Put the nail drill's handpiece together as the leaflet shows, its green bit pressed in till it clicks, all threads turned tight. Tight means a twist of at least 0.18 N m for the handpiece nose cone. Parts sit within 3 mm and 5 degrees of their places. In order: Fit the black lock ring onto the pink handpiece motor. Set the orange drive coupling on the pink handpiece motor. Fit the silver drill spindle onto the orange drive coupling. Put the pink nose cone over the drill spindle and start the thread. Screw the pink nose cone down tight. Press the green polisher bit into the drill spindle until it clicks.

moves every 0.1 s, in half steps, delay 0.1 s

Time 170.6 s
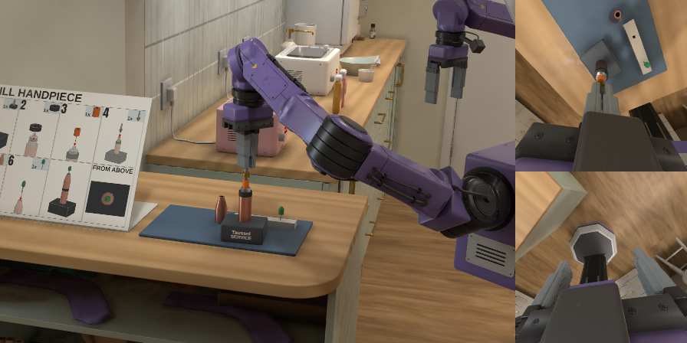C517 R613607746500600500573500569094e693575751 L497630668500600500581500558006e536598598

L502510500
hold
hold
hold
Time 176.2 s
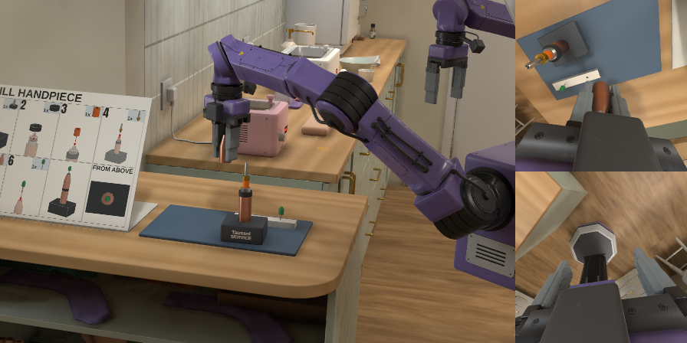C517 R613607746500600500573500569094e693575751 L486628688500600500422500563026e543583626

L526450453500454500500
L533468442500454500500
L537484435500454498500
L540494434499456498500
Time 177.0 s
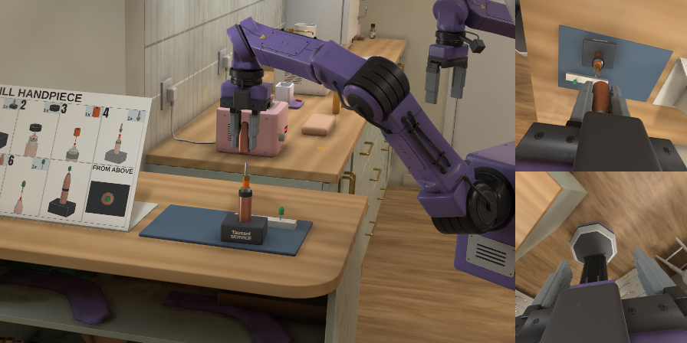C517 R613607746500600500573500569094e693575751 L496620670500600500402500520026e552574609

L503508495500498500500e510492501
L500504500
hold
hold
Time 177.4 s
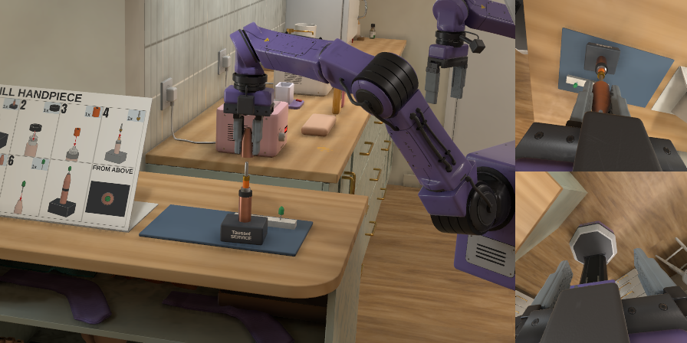C517 R613607746500600500573500569094e693575751 L497622669500600500401500517026e555573608

hold
L500518498e504498501
L500536498e507494504
L500554498e511492507
L500558500e510492511
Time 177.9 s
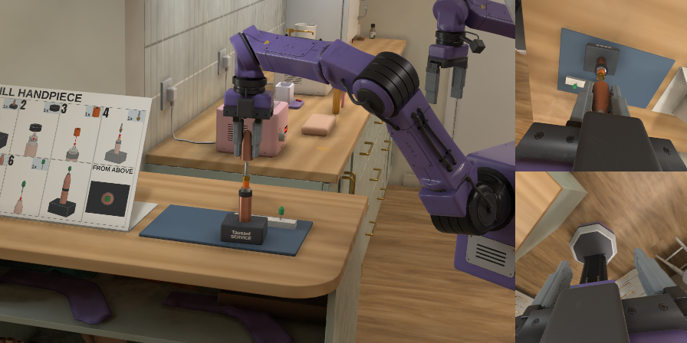C517 R613607746500600500573500569094e693576751 L497625668500600500401500517026e555572608

L500556500e502496507
L500550500
L500538498
L500526498
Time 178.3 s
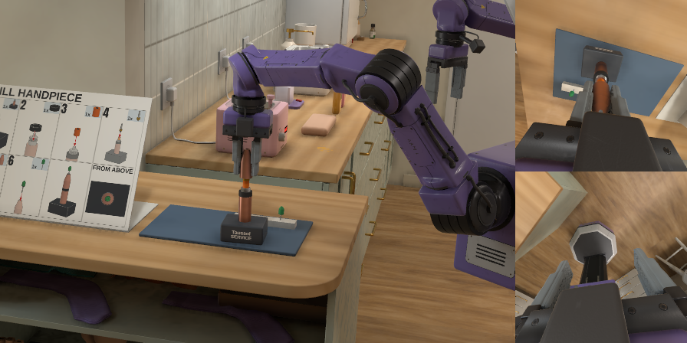C517 R613607746500600500573500569094e693575751 L496634668500600500401500517026e556571610

L500518500
L500514500
L500514500
L500512500
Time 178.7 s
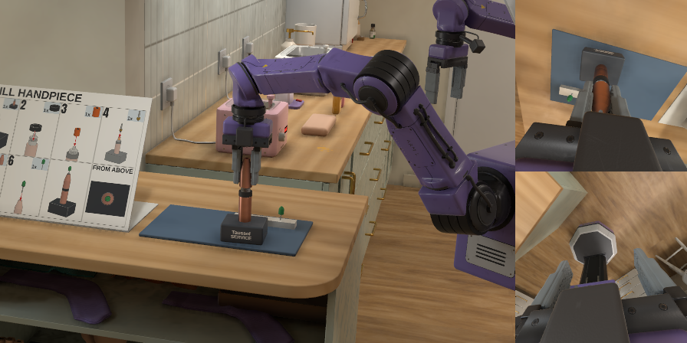C517 R613607746500600500573500569094e693575751 L497639668500600500401500517026e555572609

L500510500
hold
hold
hold
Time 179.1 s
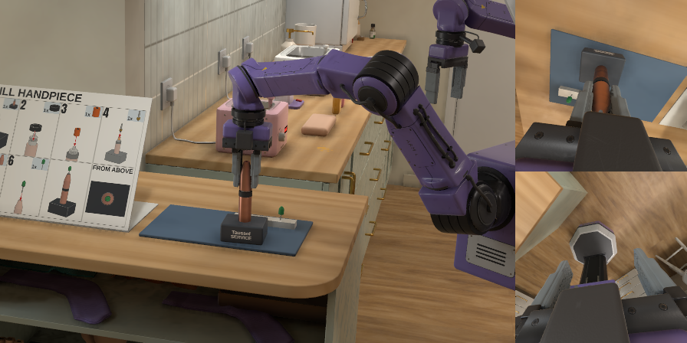C517 R613607746500600500573500569094e693575751 L497640668500600500401500517026e555572609

L500502500500546500500e484516481
L500502500500590500500
L500502500500624500500e460544457
L500502500500634500500
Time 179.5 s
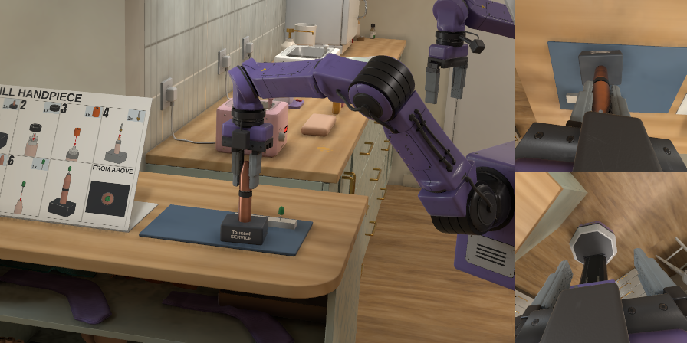C517 R613607746500600500573500569094e693576751 L496640668500600500416500555026e551576605

L500502500500636500500e457552460
L500502500500636500500
L500502500500638500500e462554470
L500502498500638500500
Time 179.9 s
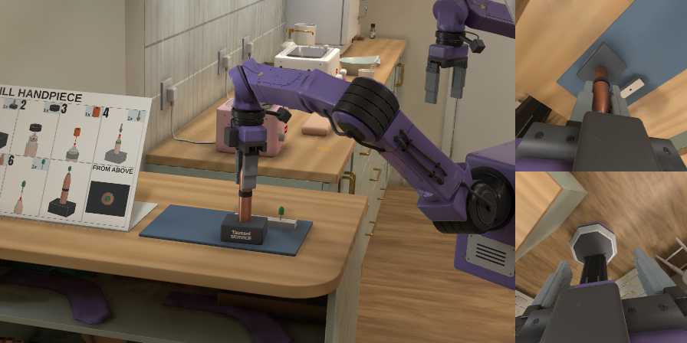C517 R613607746500600500573500569094e693575751 L496640668500600500482500598026e545584600

L500502498500638500500e468552479
L500502498500636500500
L500502498500636500500e472546487
L500502498500636500500
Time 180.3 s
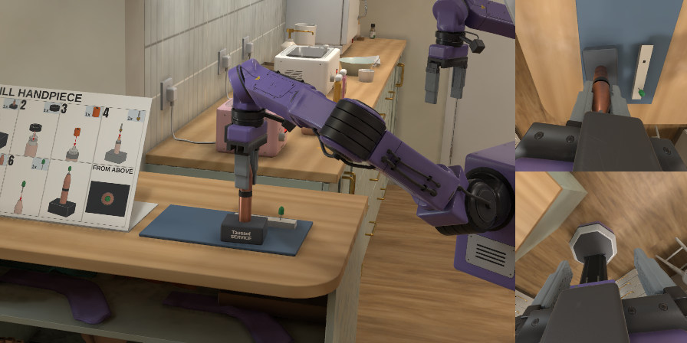C517 R613607747500600500573500569094e693576751 L496640668500600500559500581026e540592597

L500502498500638500500e477542492
L500502498500638500500
L500502498500636500500
L500502498500636500500e482534497
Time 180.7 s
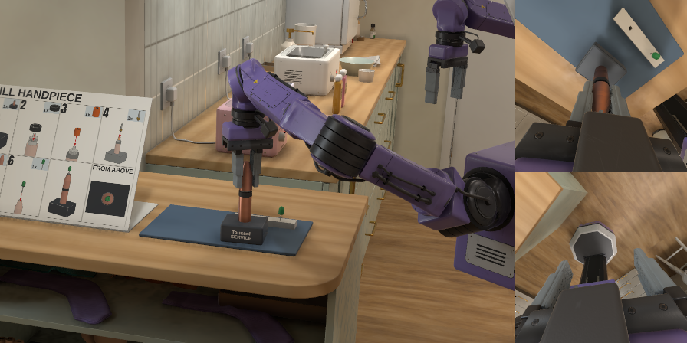C517 R613608747500600500573500569094e693576751 L497640669500600500597500522026e537597596

L500502498500636500500
L500502498500636500500
L500502498500636500500
L499500498500636502500e487530501
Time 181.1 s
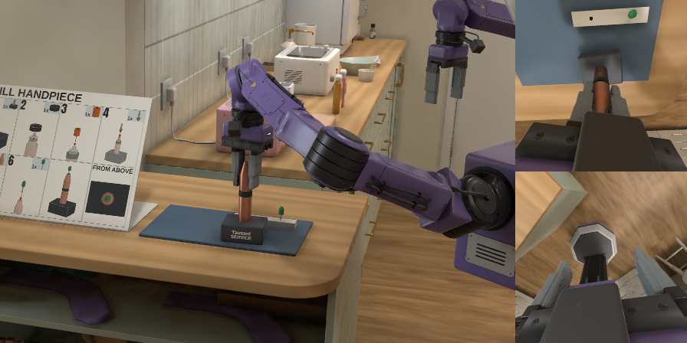C517 R613607746500600500573500569094e693575751 L497640669500600500583500445026e534602595

L499500498500636502500
L499500498500636500500
L499500498500636500500
L499500498500636500500
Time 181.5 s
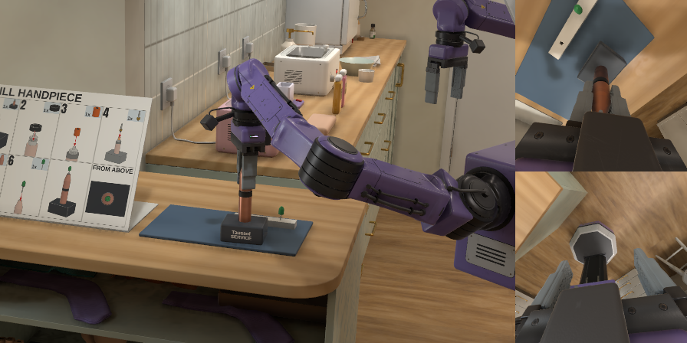C517 R613607746500600500573500569094e693575751 L497640668500600500507500400026e532607596

L499500498500636500500
L499500498500636500500e491526502
L499500498500636500500
L498500500500636500500
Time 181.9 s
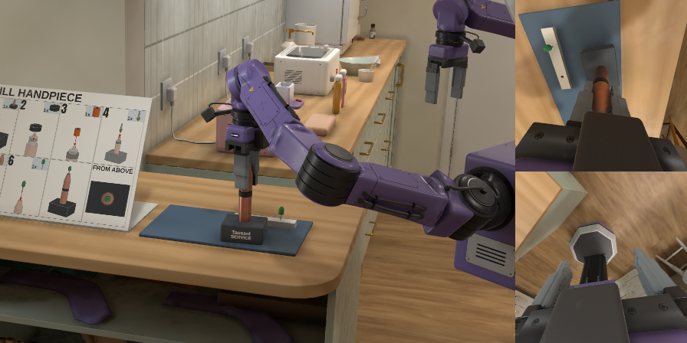C517 R613607747500600500573500569094e693575751 L497640668500600500440500420026e531610596

L498500500500634500500
L498500500500634500500
L500500500500636500500
L500500500500628500500
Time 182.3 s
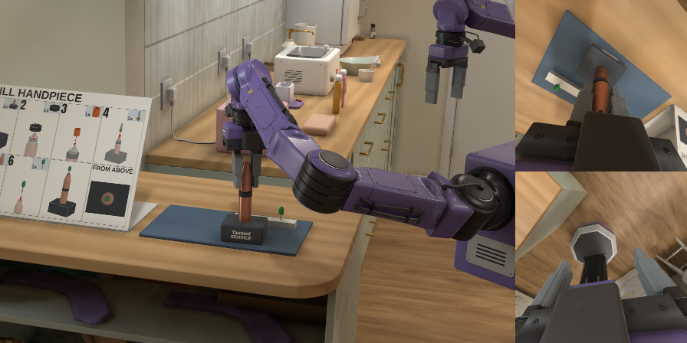C517 R613607746500600500573500569094e693575751 L497640668500600500401500488026e530613597

L500500500500590500500
L500500500500548500500
hold
hold
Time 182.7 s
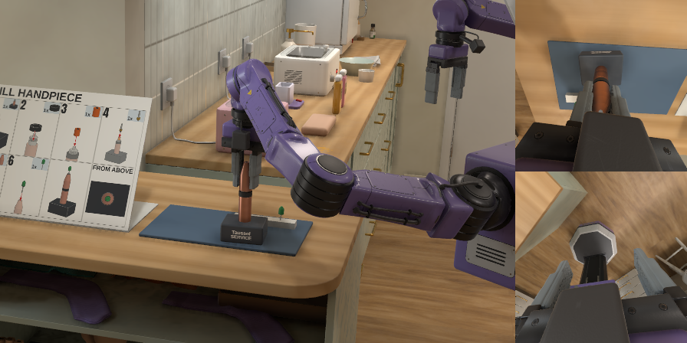C517 R613607746500600500573500569094e693575751 L497640668500600500407500537026e530615597

hold
L500500500500454500510e500500500
L500500500500410500508
L500500500500376500500
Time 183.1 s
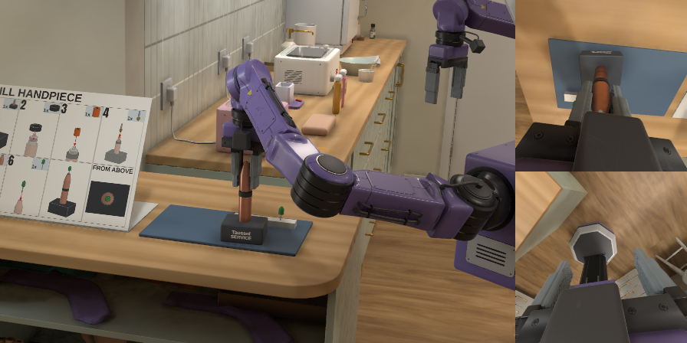C517 R613607746500600500573500569094e693575751 L497640668500600500403500526036e529615597

L500498500500366500500
L500498498500364500500
L500498498500364500500
L500500500500366500500e505488495
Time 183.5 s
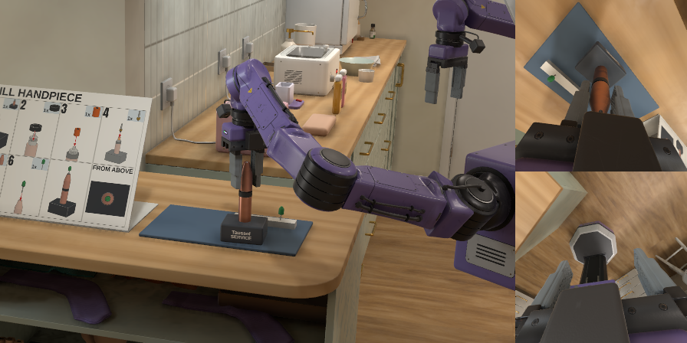C517 R613607746500600500573500569094e693575751 L497640668500600500414500449034e530612597

L500500500500366502500
L500500500500364502500
L500498500500364500500
L502498500500364500500
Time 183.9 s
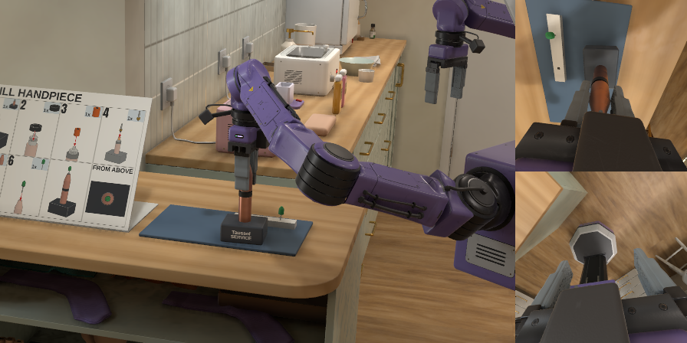C517 R613607746500600500573500569094e693575751 L496640668500600500477500403034e532610596

L500500500500364500500
L500500500500364500500e509482498
L500500500500366500500
L500500500500366500500
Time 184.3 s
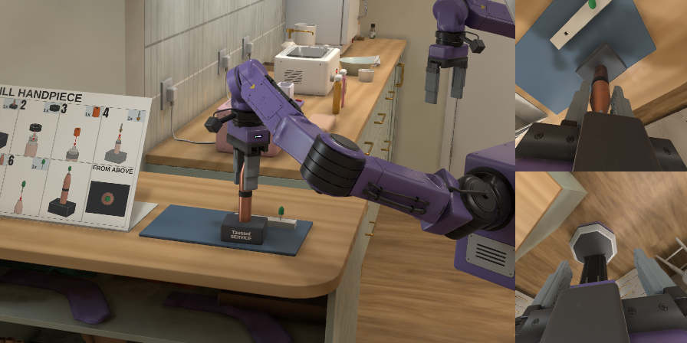C517 R613607746500600500573500569094e693576751 L497640668500600500563500423034e534605595

L500500500500364500500
L500498500500364500500e513472499
L502498500500364500500
L500500500500364500500e512474501
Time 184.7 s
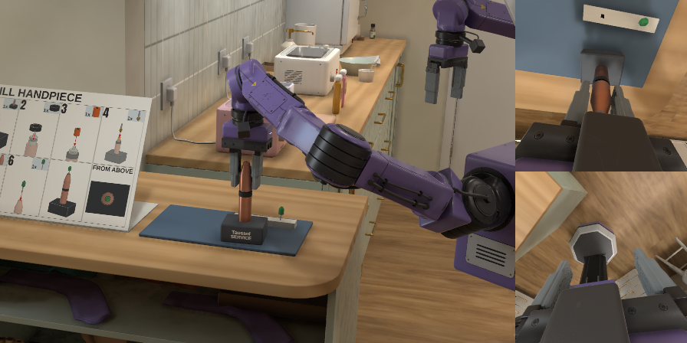C517 R613607746500600500573500569094e693576751 L496640668500600500598500483034e535601595

L500500500500364500500
L500500500500366500500
L502498500500366500500e519464507
L500498500500366500500
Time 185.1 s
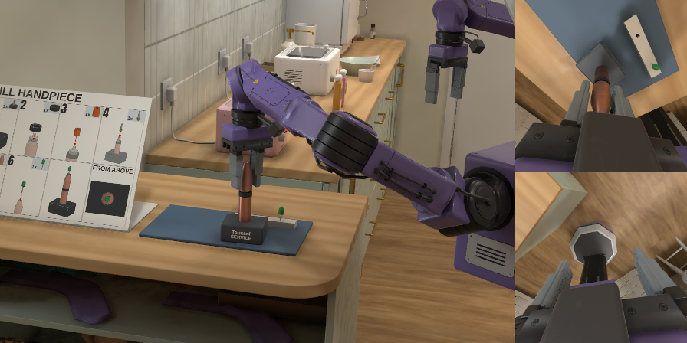C517 R613607746500600500573500569094e693575751 L496640668500600500580500560034e538596596

L500500500500364500500
L500500500500364500500e526458513
L500500498500364500500
L500498500500366500500e530456518
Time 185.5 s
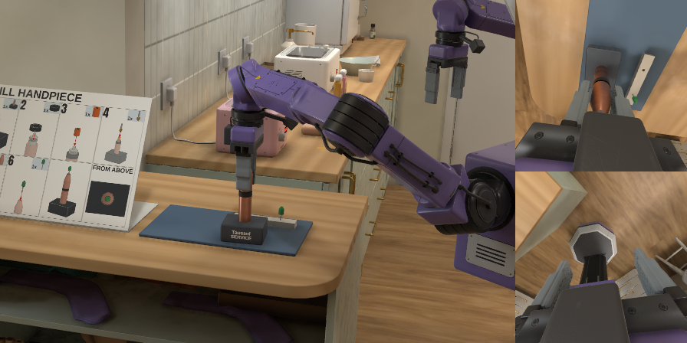C517 R613607746500600500573500569094e693575751 L497640668500600500512500599034e542588598

L500498500500366500500
L500498500500364500500e536454528
L500500500500364500500
L500500500500364500500e540456537
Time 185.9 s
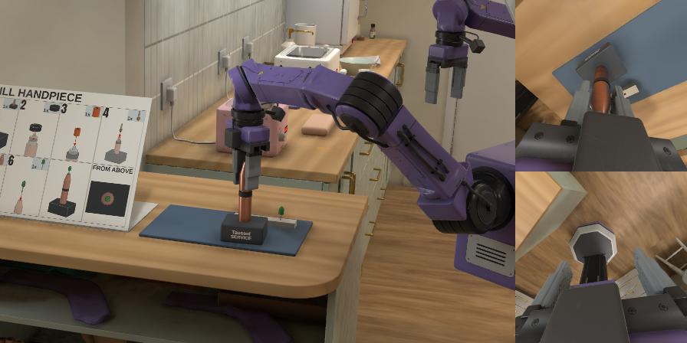C517 R613607746500600500573500569094e693575751 L497640668500600500436500577034e548580602

L500498500500372502500
L500498500500410502500
hold
L500500500500486500500
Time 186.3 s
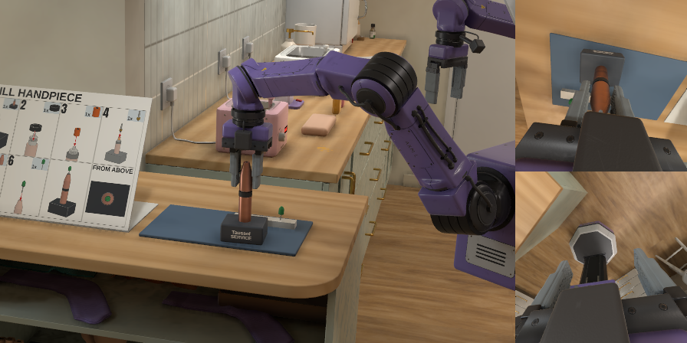C517 R613607746500600500573500569094e693575751 L497640668500600500402500520034e554573609

hold
hold
L500500500500546500482e481518477
L502500500500592500500
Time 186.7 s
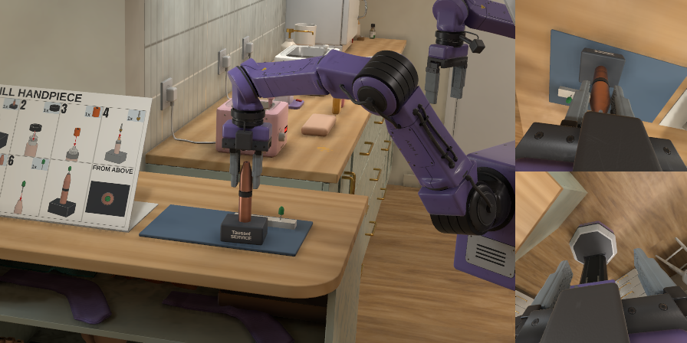C517 R613607746500600500573500569094e693575751 L496640668500600500402500518034e555572610

L500500498500624500500e458544454
L500500498500634498500
L500500498500634498500e458552462
L500502498500636500500
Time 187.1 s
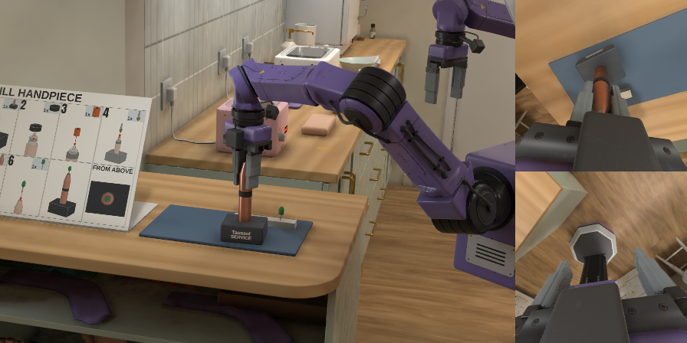C517 R613607746500600500573500569094e693575751 L497640668500600500437500578026e549578603

L500502500500636500500e464552472
L500502500500636500500
L500500498500634500500e468550481
L500500498500634500500
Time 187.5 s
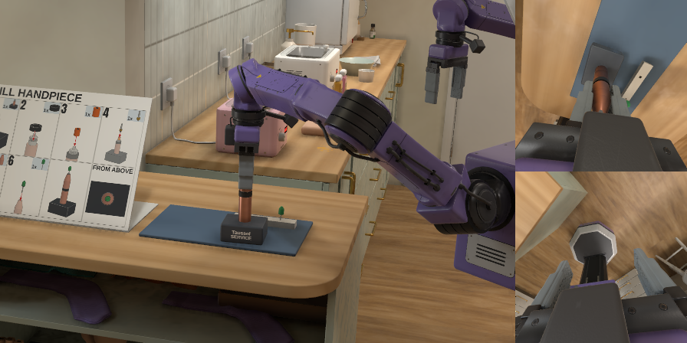C517 R613607746500600500573500569094e693575751 L497640668500600500523500597026e542589598

L500500498500634500500
L500500498500636500500e477542492
L500502498500636500500
L500502498500636500500
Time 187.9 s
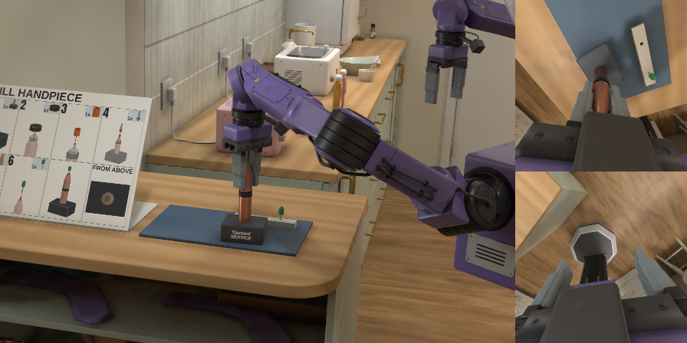C517 R613608747500600500573500569094e693576751 L497640668500600500581500559026e539594596

L500500498498636500500e482534497
L500500498498636500500
L500500498500636500500
L500500498500634500500
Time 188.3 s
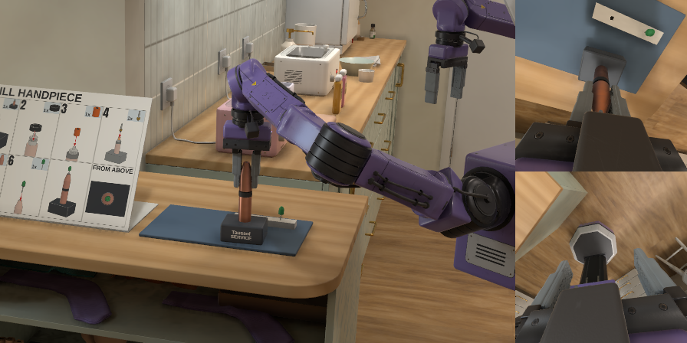C517 R613607747500600500573500569094e693575751 L497640668500600500596500471026e535602595

L500500498500634500500
L500500498500636500500e487528501
L500500498500636500500
L500500498500636500500
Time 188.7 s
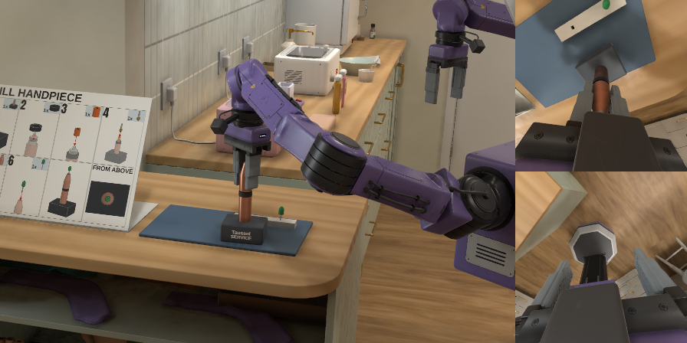C517 R613607747500600500573500569094e693575751 L497640668500600500554500416026e534605595

L500500498500636500500
L500500498500636500500
L500500498500636500500e491524504
L500500498500634500500
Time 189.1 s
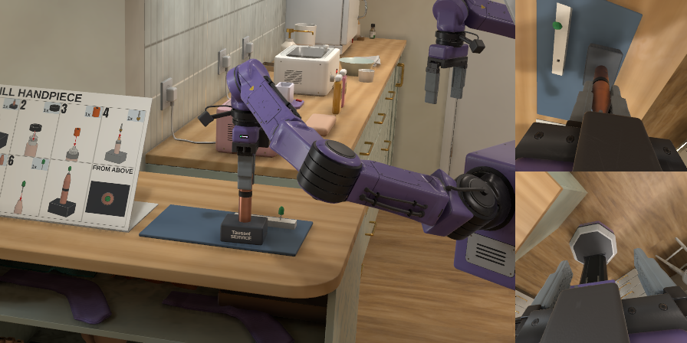C517 R613608747500600500573500569094e693575751 L497640668500600500476500403026e532608596

L500500498500636500500
L500500498500636500500
L500500498500636500500
L500500498500636500500
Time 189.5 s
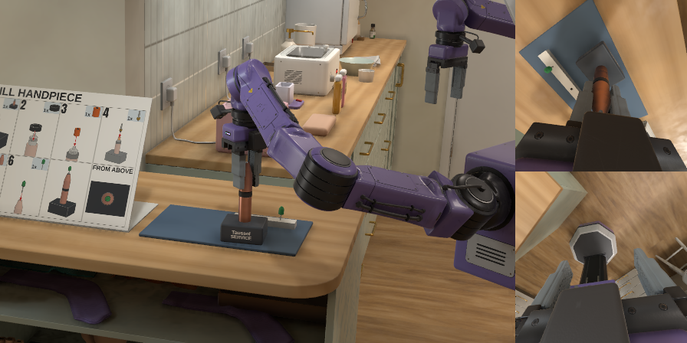C517 R613608747500600500573500569094e693575751 L497640668500600500409500460026e530613596

L500500498500636500500
L500500498500628500500e492522508
L500500498500590500500
hold
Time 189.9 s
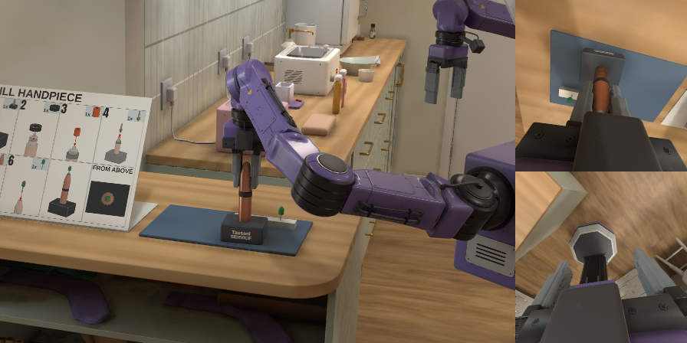C517 R613608747500600500573500569094e693575751 L497640668500600500404500526026e530615597

L500500500500516500500
hold
hold
hold
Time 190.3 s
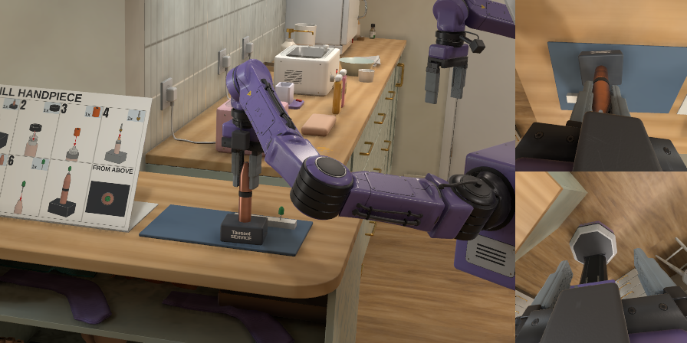C517 R613607746500600500573500569094e693575751 L497640668500600500408500539026e529616597

L500500498500454500510
L500500498500408500508
L500500500500374500500
L501500502500366500500
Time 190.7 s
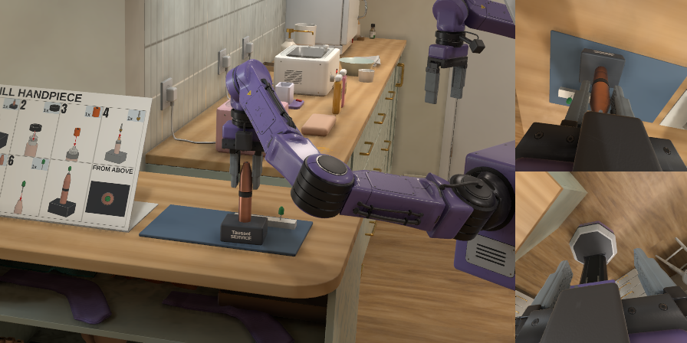C517 R613607746500600500573500569094e693575751 L496640668500600500400500498034e530614597

L501500502500364500500
L500500500500364500500
L500500500500364500500e505486497
L500500500500364500500
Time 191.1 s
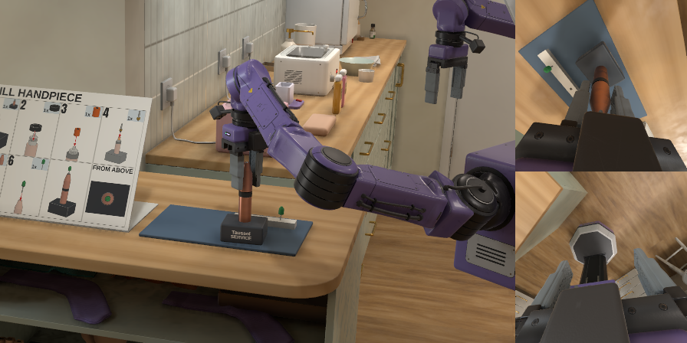C517 R613607746500600500573500569094e693575751 L496641668500600500426500433034e531611596

L500500500500364500500
L500498500500366502500
L502498500500366502500
L502498500500366500500e507484498
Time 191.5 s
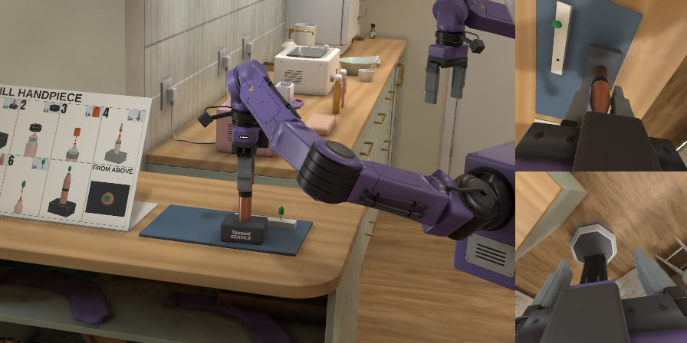C517 R613607746500600500573500569094e693575751 L496640668500600500507500400034e532607596

L500500500500364500500
L500500500500364500500
L500500500500364500500
L500500500500364500500
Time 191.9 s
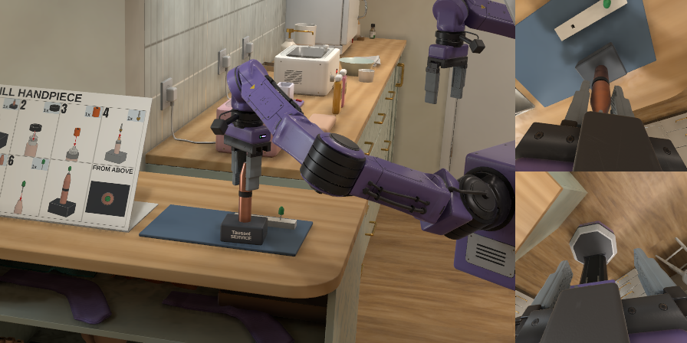C517 R613607746500600500573500569094e693575751 L496640668500600500571500429034e533605595

L500500500500364500500e513476499
L500498500500364500500
L500500500500364500500
L500498500500366500500e516468502
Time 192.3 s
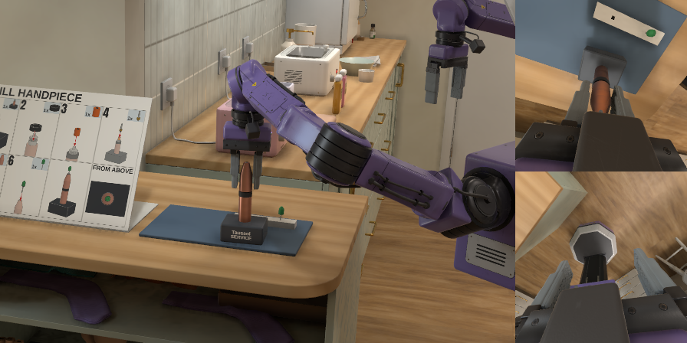C517 R613607746500600500573500569094e693576751 L496641668500600500600500503034e535600595

L500498498500366500500
L502498499500366500500
L500500500500364500500e521464505
L500500500500364500500
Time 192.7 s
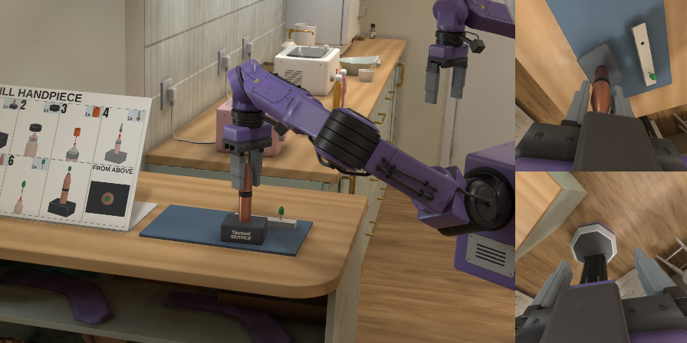C517 R613607746500600500573500569094e693575751 L497640668500600500559500581034e540592597

L500500500500364500500
L500498500500364500500e529456516
L500498500500364500500
L500500500500366500500e532456521
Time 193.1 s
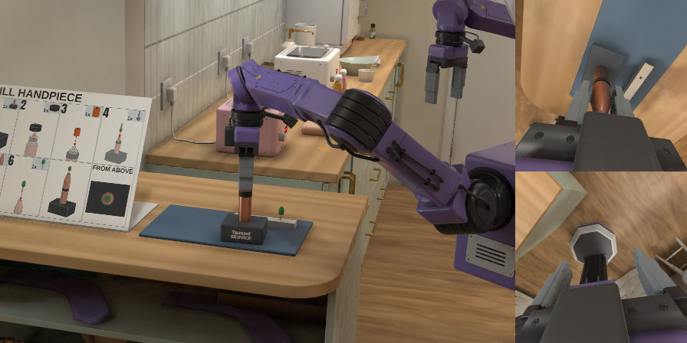C517 R613607746500600500573500569094e693575751 L497641668500600500491500600034e543587599

L500500500500366502500
L500500500500366502500e538454530
L500498500500364500500
L500498500502372500500e538460537
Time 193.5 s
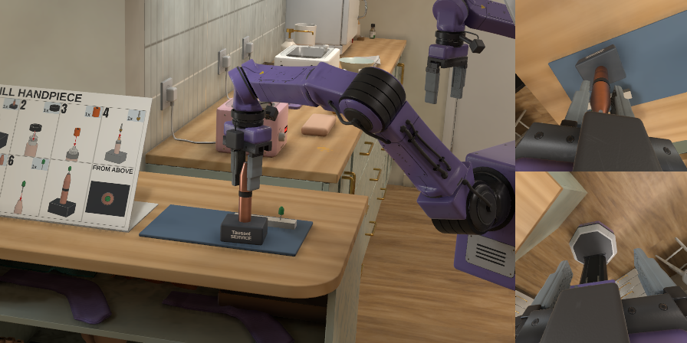C517 R613607746500600500573500569094e693575751 L497641668500600500422500563034e549578603

L500498500502410500500
L500500500500454500500
hold
hold
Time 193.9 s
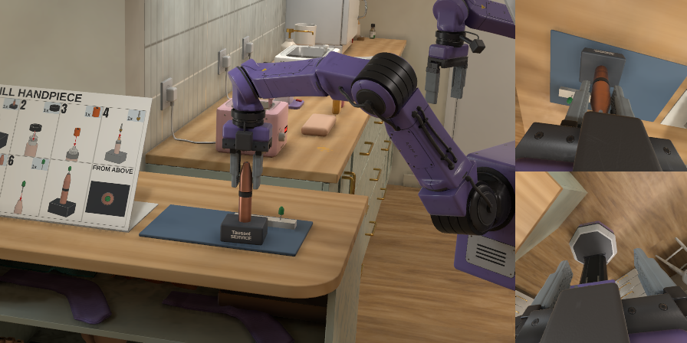C517 R613607746500600500573500569094e693576751 L497640668500600500402500518034e554573608

hold
L500500500500546500482e485516480
L500500498500590500500
L500500498500624500500e461542457
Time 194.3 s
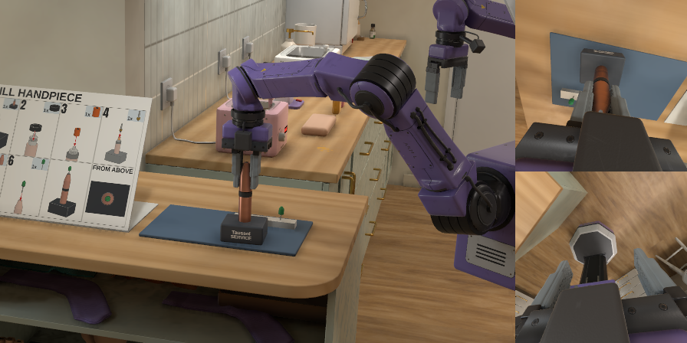C517 R613607746500600500573500569094e693575751 L497640668500600500405500530025e554573608

L500500500500634500500
L500500500500636500500e460552463
L500500500500636500500
L500500500500634500500e464554472
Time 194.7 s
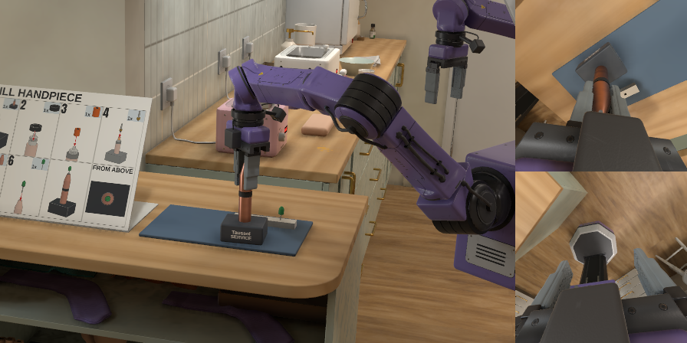C517 R613607746500600500573500569094e693576751 L497640668500600500464500593025e546583600

L500500500500634500500
L500500498500634500500
L500500498500636500500e473544485
L500500498500636500500
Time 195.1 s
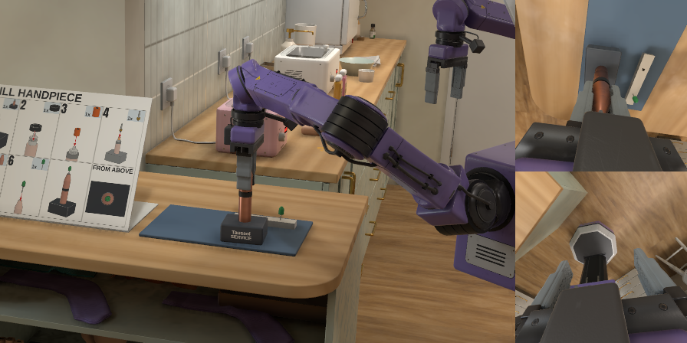C517 R613607746500600500573500569094e693576751 L497640668500600500533500595025e542589598

L500500498500636500500e475542492
L500500498500636500500
L500500498500634500500
L500500498500634500500e482536497
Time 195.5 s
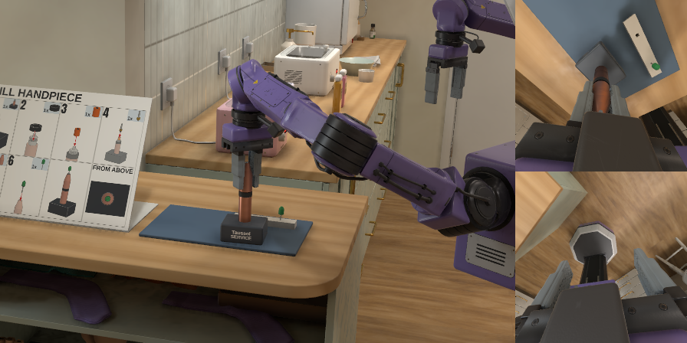C517 R613608747500600500573500569094e693575751 L497641668500600500591500541025e538596596

L500500498500636500500
L500500498500636500500
L500500498500636500500
L500500498500636500500e487528501
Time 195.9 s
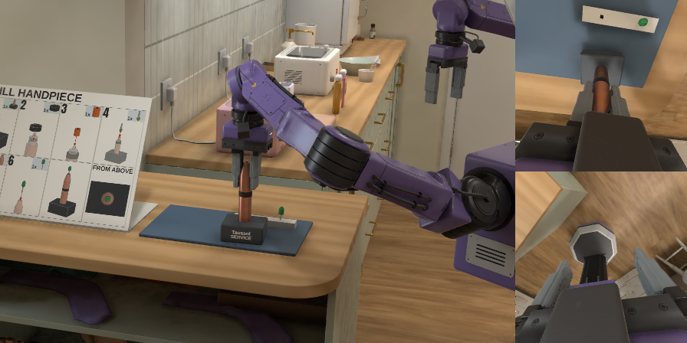C517 R613608747500600500573500569094e693576751 L497641668500600500593500462025e535602595

L500500498500636500500
L500500498500636500500
L500500498500634500500
L500500498500634500500
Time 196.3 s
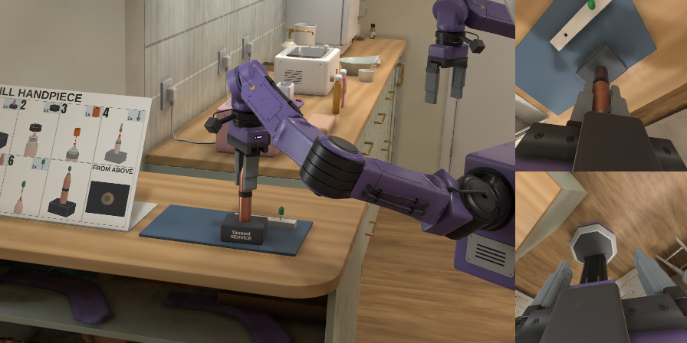C517 R613607747500600500573500569094e693576751 L497641668500600500536500407025e533606595

L500500498500636500500e491522504
L500500498500636500500
L500500498500636500500
L500500500500636500500
